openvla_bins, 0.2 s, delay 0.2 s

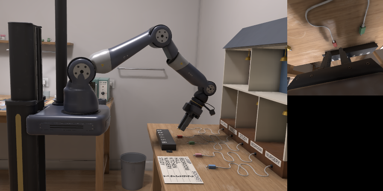R 184 153 1264, -53 85 5, 15 15 -98, 28. Base. Camera 1158, 3 -99 -14

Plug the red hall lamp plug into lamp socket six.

128 138 129 128 128 128 65 128 128 128
